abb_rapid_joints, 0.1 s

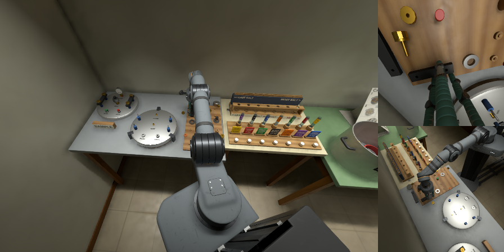R joints 17 9 82 31 -18 78 43, 688 -251 30, 4 6 -100, -100 4 -4, 41. Torso joints 824. Base. Head -28 51. Camera 7 133 832, 55 -30 -78, -47 -88 0
MoveAbsJ [16.8,8.7,82.2,31.3,-17.8,78.0,43.0], vmax, fine, tool0;
g_MoveTo 40.7;
Set_torso [823.6];
Set_base [0.0,0.0,0.0];
Set_head [-28.0,51.1];

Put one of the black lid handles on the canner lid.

MoveAbsJ [16.2,9.5,80.2,33.3,-17.7,78.0,42.9], vmax, fine, tool0;
g_MoveTo 31.3;
